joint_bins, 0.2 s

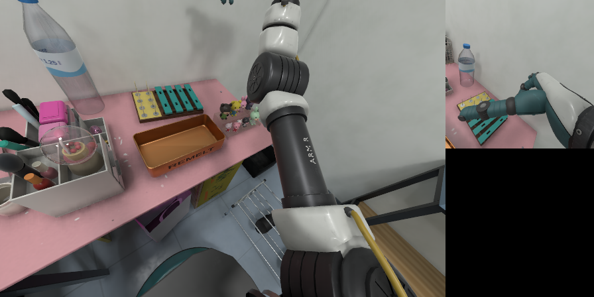R joints 117 29 50 47 -107 -13, 687 -397 348, 15 36 -92, 92 28 26, 89, tips 95 -19 86, 18 34 107, 4 137 116, -13 115 119, -17 33 97. Torso joints 91. Base. Head -38 36. Camera 230 -57 430, 39 -49 -78, -57 -79 21

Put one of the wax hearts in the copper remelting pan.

129 128 127 128 128 128 240 128 128 128 128 127 127 128 128 128 128 128 128 129 127 126 128 128 128 128 128 128
